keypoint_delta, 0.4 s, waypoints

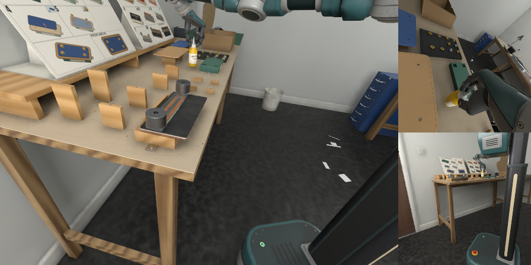R -14 159 949, 1 100 1, 83 -1 56, 17, tips 15 31 124, 23 62 125, 6 64 125, -10 43 56, -22 42 51. Base. Camera 1075, 5 57 82, 100 -8 0

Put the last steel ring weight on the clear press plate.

R500503500512500508487501491t501511497i499495499m500494498r500499500l501500500 B500500500
